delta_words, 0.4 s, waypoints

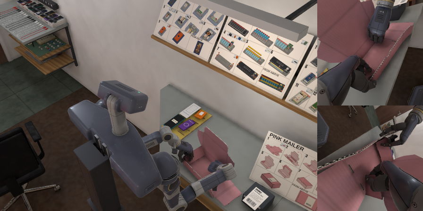R 262 1523 1055, 35 90 28, -72 7 69, 0, tips 26 53 118, 18 59 125, 5 50 121, -12 55 122, -25 56 109. L 87 1492 1139, -4 99 -10, -99 -5 -15, 17, tips 15 -25 124, 15 -70 126, 6 -44 74, -10 -40 66, -21 -39 60. Base. Camera 1545, -3 68 73, 100 5 0

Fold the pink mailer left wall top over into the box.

R left 2 down 14 tipnear 1t495524483i502476489m500499499r500500500l499500500 L right 3 down 2 away 4 cw 5 tipleft 3 close 2t500501500i500506500m500500501r500500501l500500500 B500500500
